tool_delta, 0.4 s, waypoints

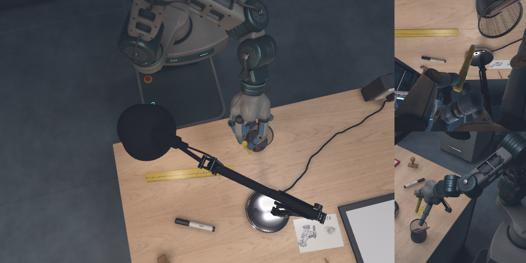R 135 794 187, 0 77 -63, 75 -42 -52, 11, tips 0 -14 157, 128 0 134, 0 16 161, 23 0 98. Camera 1011, -1 97 26, 100 1 0

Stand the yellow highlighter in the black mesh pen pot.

R556537455504499444489t500507497i500500501m500485493r500500500
